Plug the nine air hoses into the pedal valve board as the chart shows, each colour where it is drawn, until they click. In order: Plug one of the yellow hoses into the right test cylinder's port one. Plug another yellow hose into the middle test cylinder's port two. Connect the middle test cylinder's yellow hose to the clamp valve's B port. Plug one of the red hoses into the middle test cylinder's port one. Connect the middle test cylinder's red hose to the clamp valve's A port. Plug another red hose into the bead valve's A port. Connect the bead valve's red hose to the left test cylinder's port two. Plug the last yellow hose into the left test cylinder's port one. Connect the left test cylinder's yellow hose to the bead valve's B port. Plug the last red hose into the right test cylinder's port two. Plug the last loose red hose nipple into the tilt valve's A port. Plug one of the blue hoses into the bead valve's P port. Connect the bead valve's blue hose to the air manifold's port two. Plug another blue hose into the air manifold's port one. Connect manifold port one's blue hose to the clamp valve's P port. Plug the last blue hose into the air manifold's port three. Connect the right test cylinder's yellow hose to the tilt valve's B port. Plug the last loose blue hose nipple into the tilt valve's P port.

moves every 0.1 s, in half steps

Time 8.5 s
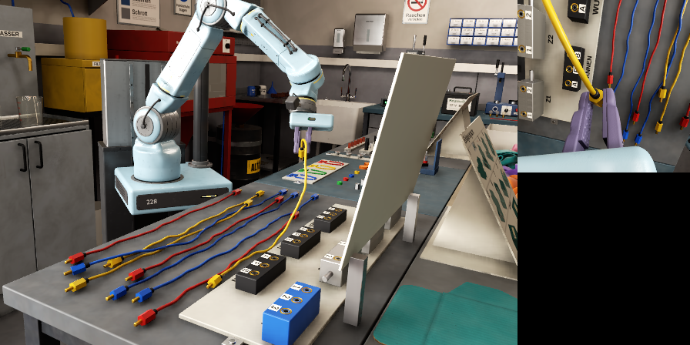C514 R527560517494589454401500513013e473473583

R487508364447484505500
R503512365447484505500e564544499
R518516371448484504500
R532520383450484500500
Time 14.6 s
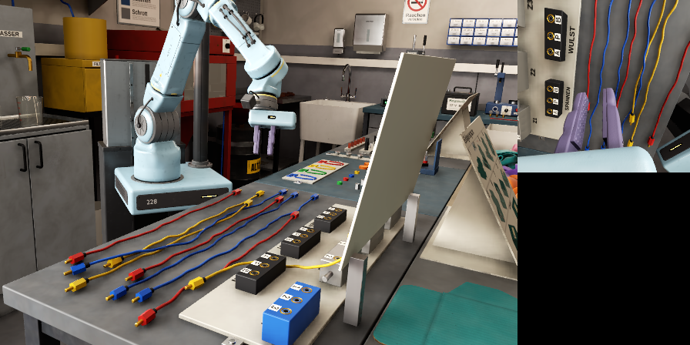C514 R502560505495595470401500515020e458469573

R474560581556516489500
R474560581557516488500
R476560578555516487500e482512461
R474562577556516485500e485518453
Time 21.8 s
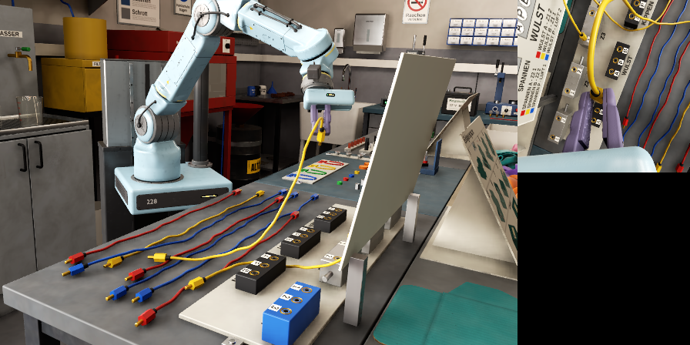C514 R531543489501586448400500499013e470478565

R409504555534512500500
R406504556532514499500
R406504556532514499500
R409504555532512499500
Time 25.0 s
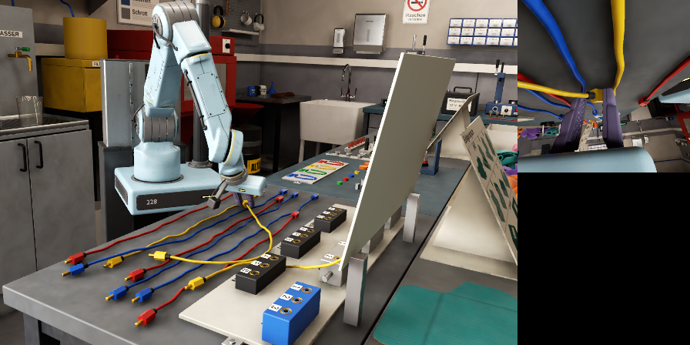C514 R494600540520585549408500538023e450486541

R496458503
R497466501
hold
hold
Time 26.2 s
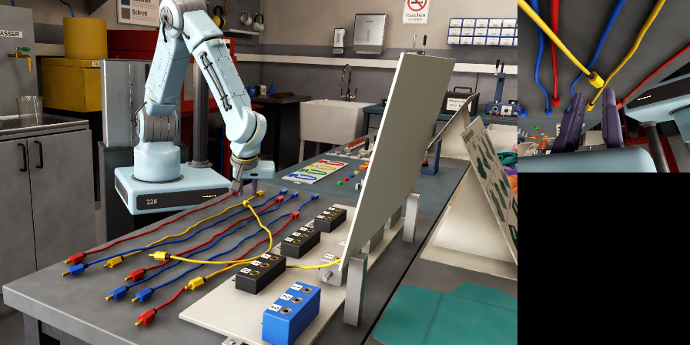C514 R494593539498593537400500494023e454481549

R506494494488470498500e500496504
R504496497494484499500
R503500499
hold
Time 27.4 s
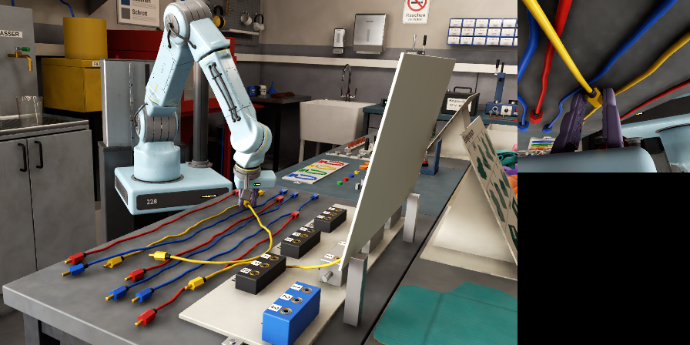C514 R494601542492595530403500475023e457485546

hold
R501500498500500500478
hold
R500500500
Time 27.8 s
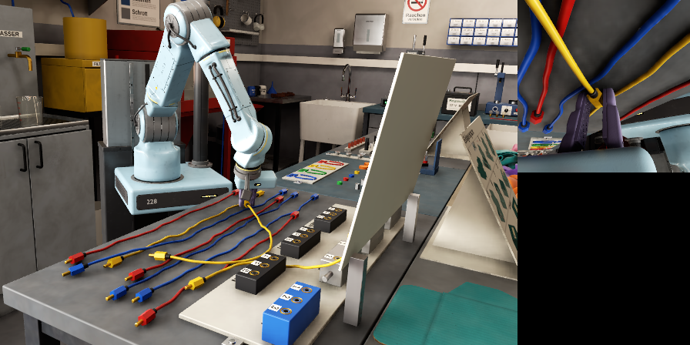C514 R494601542492595530403500475016e457485545

hold
hold
hold
hold
hold
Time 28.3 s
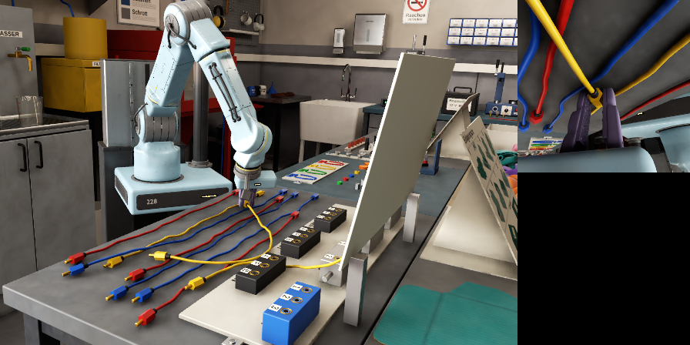C514 R494601542492595530403500475015e457485546

R501468494496500498500
R502432488490500497500
R505400482476502494500
R510384478464502492500
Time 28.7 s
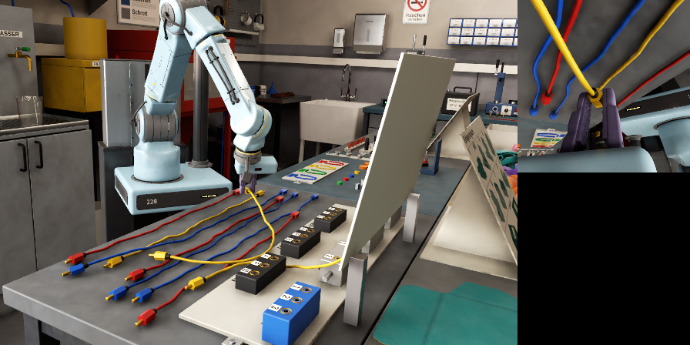C514 R495589539495597522403500476015e452476554

R521376473457502491500
R535384469456502490500
R558396461456502490500
R578406456456502490500
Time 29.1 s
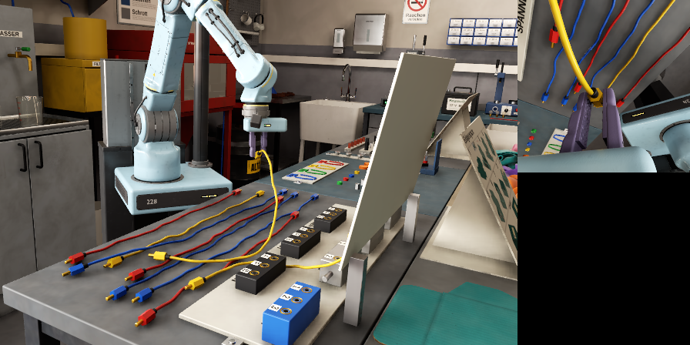C514 R503563532503599489403500477015e447465575

R596428452456504490500
R606444446453504490500
R608460436451502489500
R606468421451502489500
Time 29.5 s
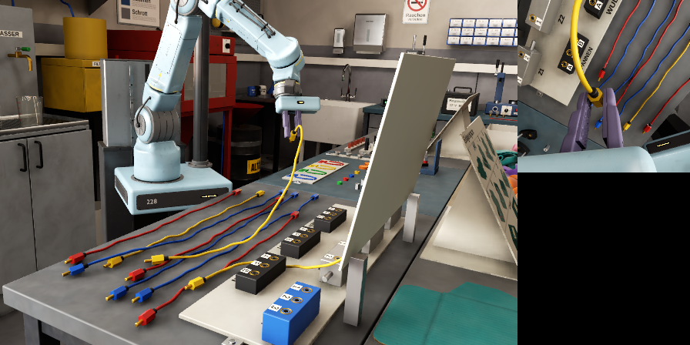C514 R525550520509590457402500479015e457467578

R595476408451502489500
R586482396451502489500
R575490386451502489500e586552488
R567498384452502492500
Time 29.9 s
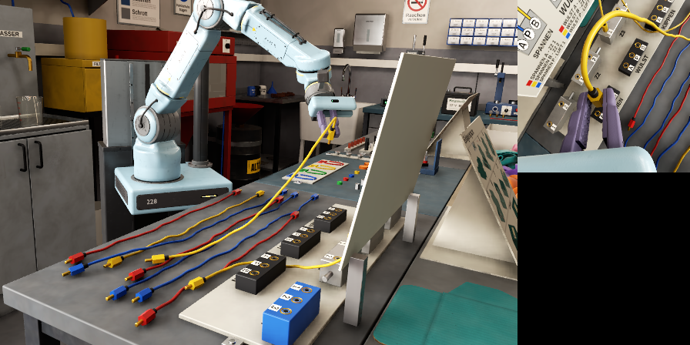C514 R543545498514569429402501482015e474476575

R565512385452502492500
R559532391455500491500
R550564409467500494500
R536596433483500498500
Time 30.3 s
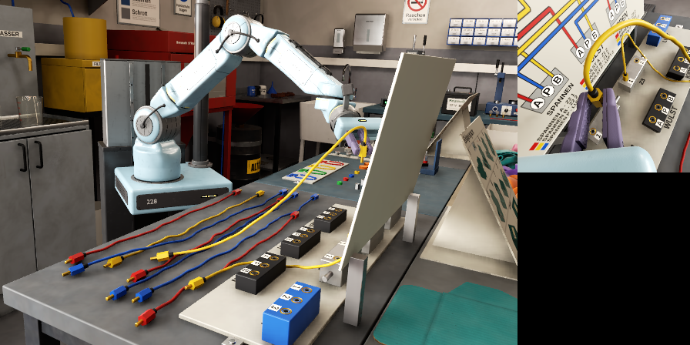C514 R556552476516543411401501483015e492494569

R518616462
R507626483
R503606495499498502500
R499576497e520544488
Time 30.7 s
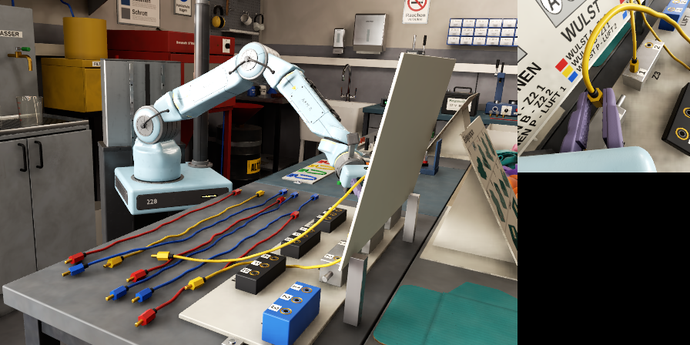C514 R559574471516541410401500483015e502510565

R497540501
R497516501
hold
hold
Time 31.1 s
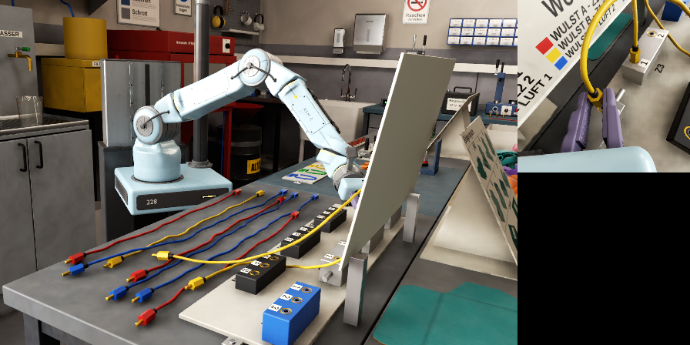C514 R559581471516541410402500482015e503513564

hold
hold
R501508498
R503514499
R502514501
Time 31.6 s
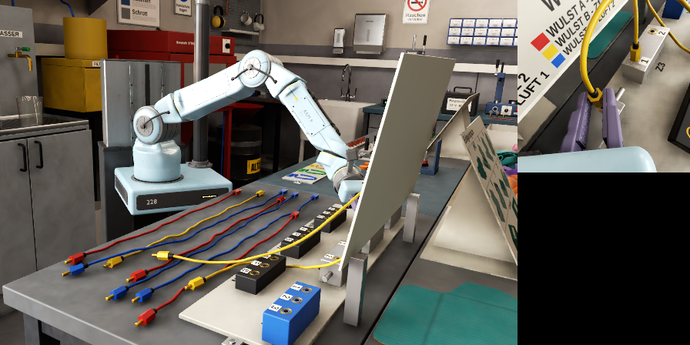C514 R559583470516541410402500482015e504514564

R500510500
R500510500
R500512500
hold
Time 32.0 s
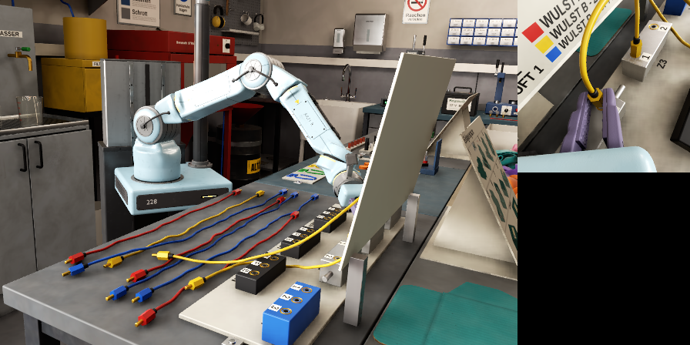C514 R559585470516541410402500482015e505515564

R500506500499500502500
hold
hold
R500514500
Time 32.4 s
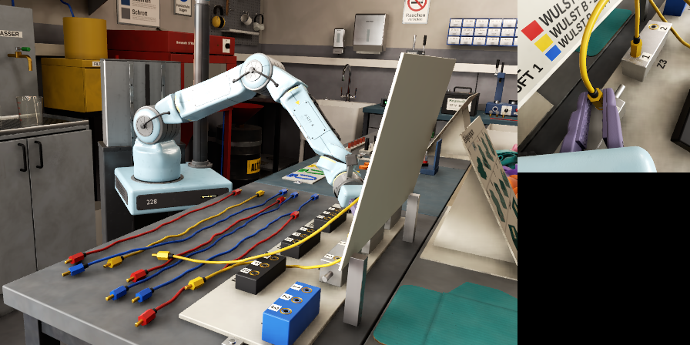C514 R559585471516540410402500482015e505516564

R500524500
R500532500
R500534500502500501500
R500534500
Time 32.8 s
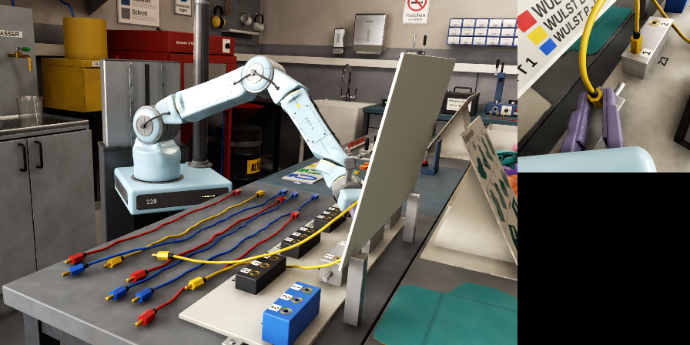C514 R559587471516539409402500483015e506518564

R500524500
R500514500
R500504500
R500502500
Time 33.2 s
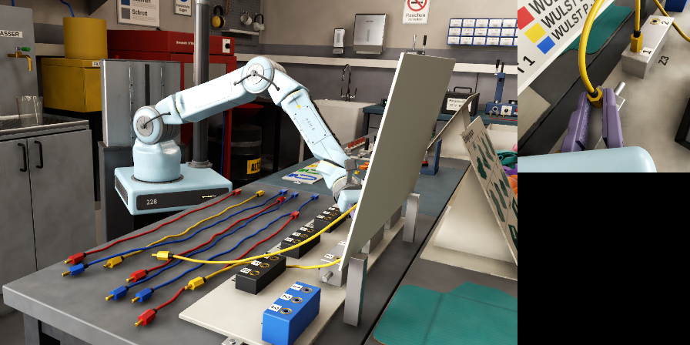C514 R559587470516539409402500483015e506518564

hold
hold
R500502500502500501510
R500502500502500501506
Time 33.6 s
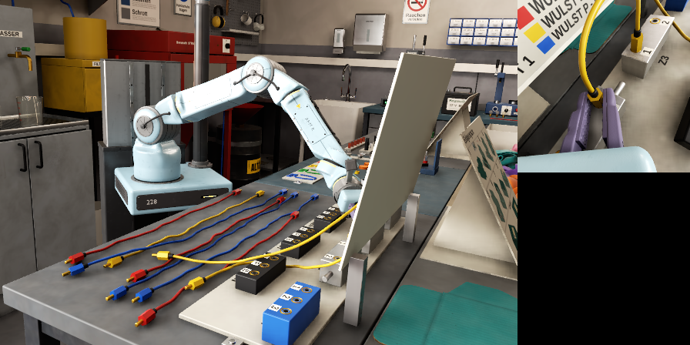C514 R559587470516540410402500483016e506517564

hold
hold
R498486512
R493462530
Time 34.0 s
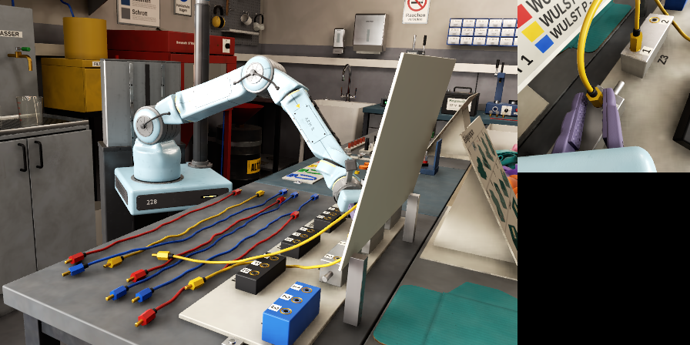C514 R559587471516541410402499483022e505516564

R492426536
R493392526
R492372514
R489364512
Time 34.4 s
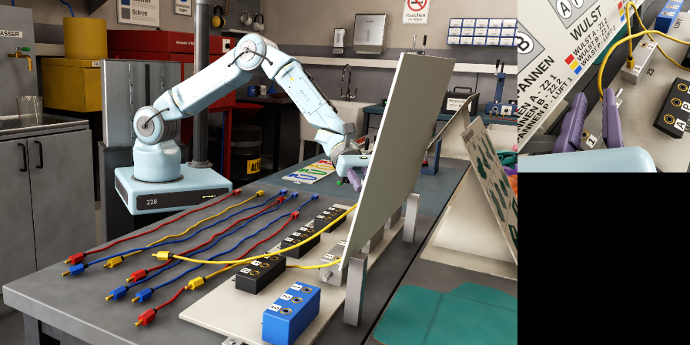C514 R557565477516540410402499482022e499501571

R468380526
R438408548
R412442566500502500500
R399476573502504501500e428422552
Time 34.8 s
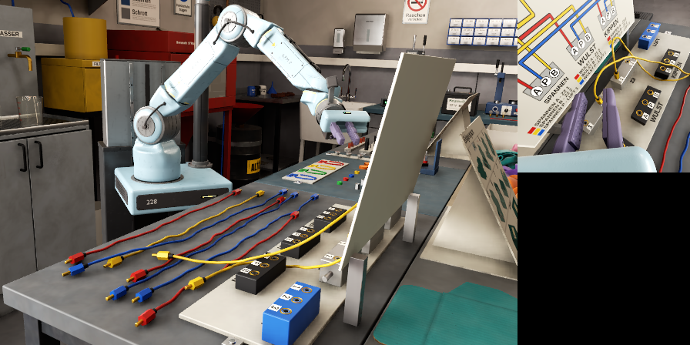C514 R545545487516540410402500483022e485482580

R412498562507514499500e443448530
R441504538516534500500e468478501
R463508523524546502500e487500477
R464508519530556500500e503508474
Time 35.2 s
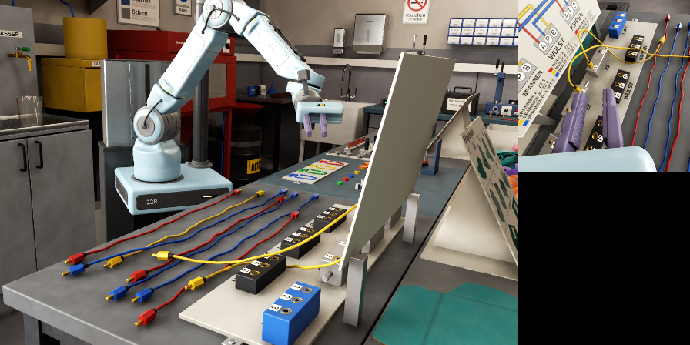C514 R532544496502547412400501498022e476475582

R456510519534566496500e513516475
R454516518538574489500
R451520510536576483500
R453520502534576480500
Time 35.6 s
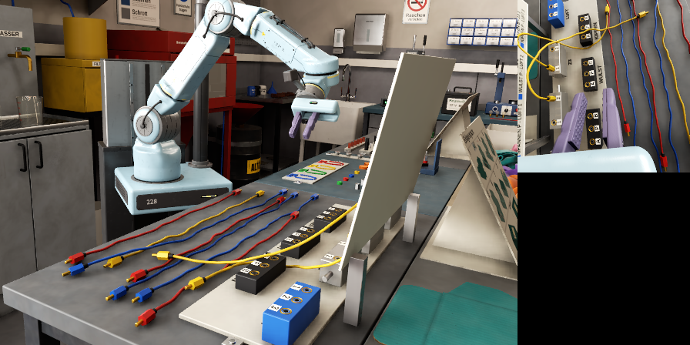C514 R521547500464570439414501552022e479479576

R455520494531578476500
R458522484527578471500
R462524477523578467500
R464524474517576464500
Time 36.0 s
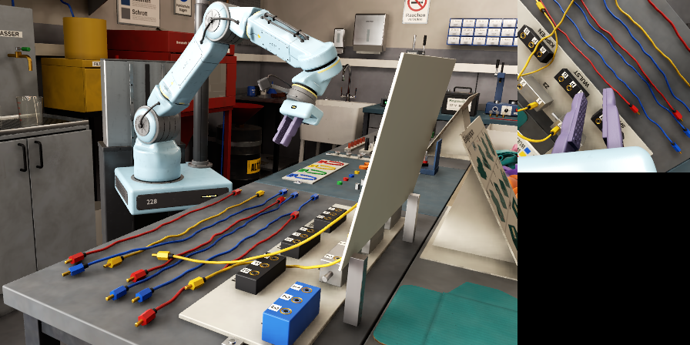C514 R512551498457588479456500590022e478484564

R468524471511574463500
R469522469507574463500
R471522466502576462500
R471522466495574463500
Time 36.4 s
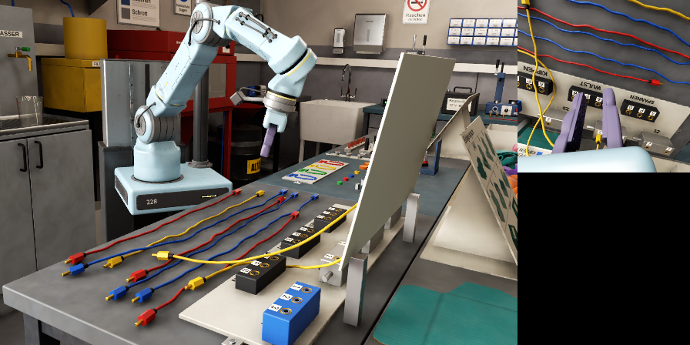C514 R505556491478598502511500599022e470485554

R469522465490576463500
R469520465485574465500
R467520464479576468500
R469520465475574471500
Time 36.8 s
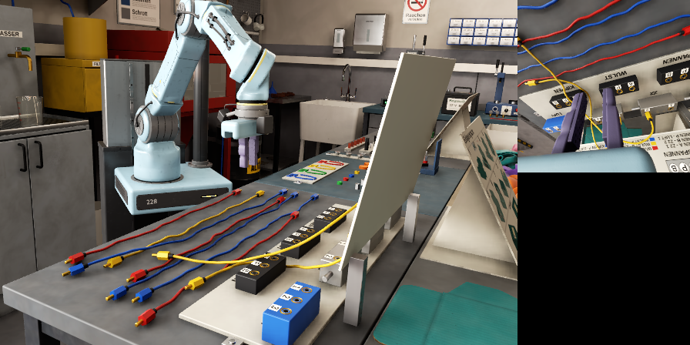C514 R498561483505600495563500578022e462481554

R468520462473574474500
R466520461470576479500
R466522461469578486500
R465522460474580493500
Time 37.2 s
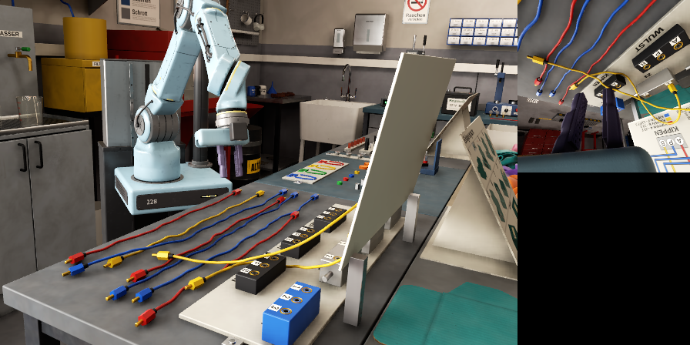C514 R491565475510594469595500530022e463478559

R463524459488580498500
R461526458496582500500e582554496
R461526458499584502500e581566485
R460524460501584503500e570574472
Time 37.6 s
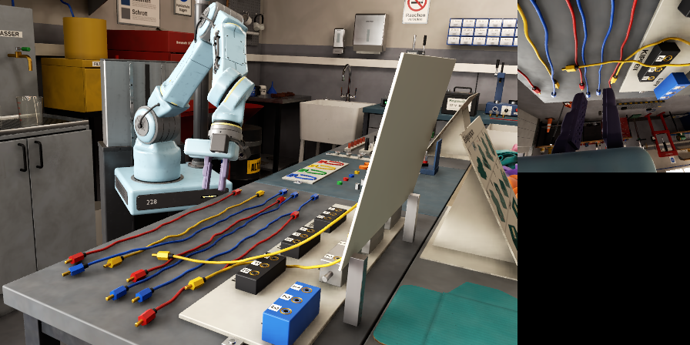C514 R482571466489592463595499470022e478488558

R457524458502584501500
R457528461500584500500
R456530463500582500500
R456532465500584500500
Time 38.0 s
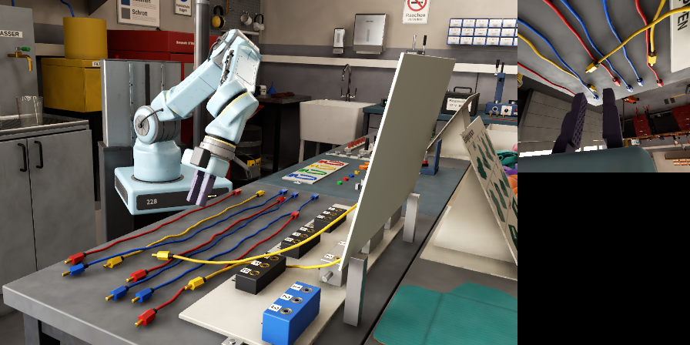C514 R474575459471592475566500424022e487505548

R457534465500584500500
R461538472500584500500
R463546480501584498500
R468552487501572498500
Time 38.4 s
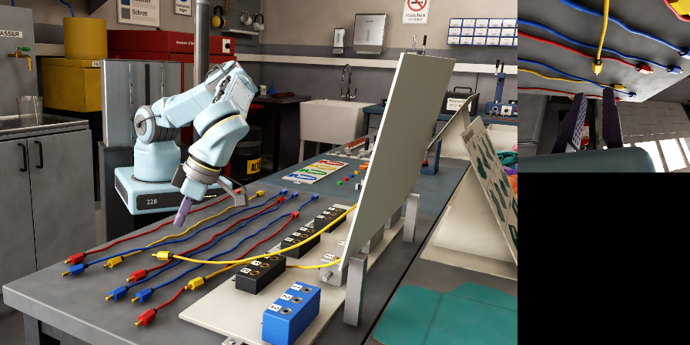C514 R464584452461592500499500400022e483524533

R480552496502548501500
R488540501500526500500
R495520502500510500500
hold
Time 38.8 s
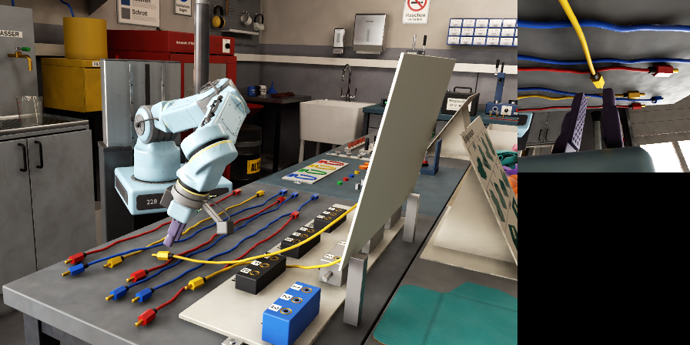C514 R461592452462592510475500403022e480532527

hold
R488524501
R478546502501498503500
R481546501
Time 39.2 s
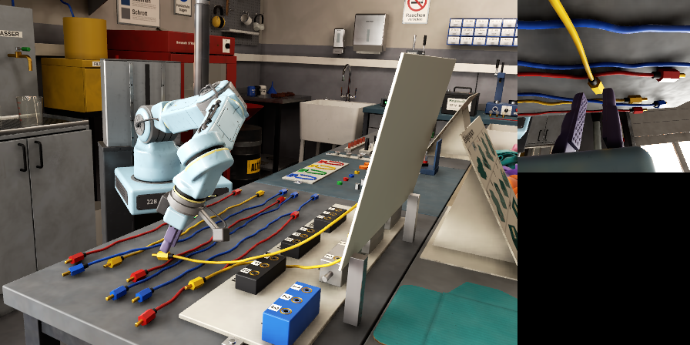C514 R459597452461592510475500403022e480534527

R492526502
R498510504
R501504503
hold
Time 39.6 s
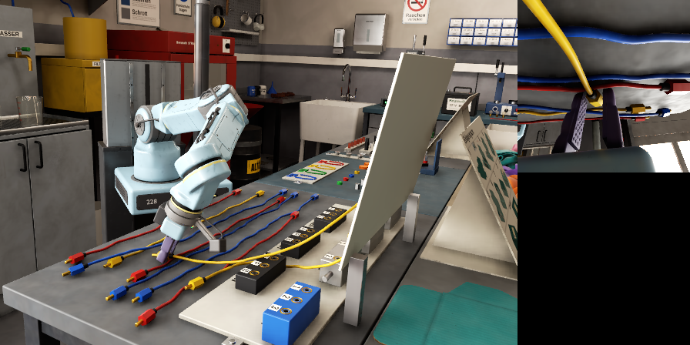C514 R458601452461592510476500403022e481536527

R499500502
R500500500500500500479
hold
R500500500
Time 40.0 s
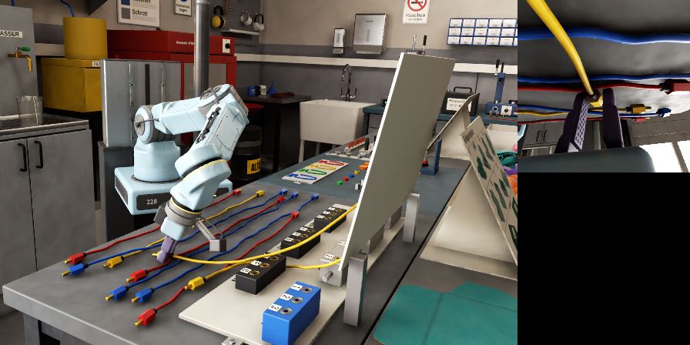C514 R458601452461592510476500403017e481535527

hold
hold
hold
hold
hold
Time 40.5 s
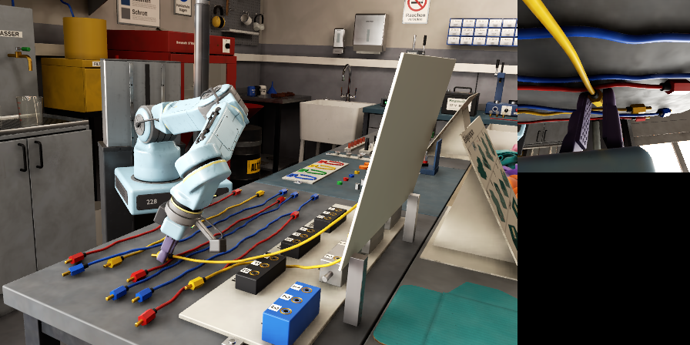C514 R458601453461592510476500403015e481535527

R508468498499500497500
R517434498498500492500
R529404505494502478500
R540392515491502466500e491406534
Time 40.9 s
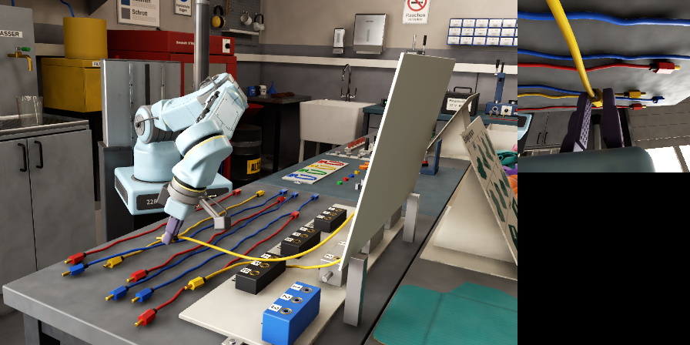C514 R462589452468595508475499403015e480526529

R552392535491500461500e499396552
R563402552491500459500e504392568
R570416568491502459500
R573426578491502459500
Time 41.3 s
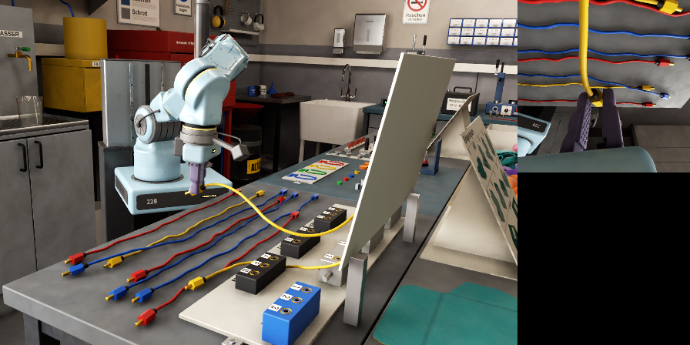C514 R474568463498600500474500403015e480503543

R577432585491502459500
R576432587489502458500
R575434584490500460500
R575434584490500460500
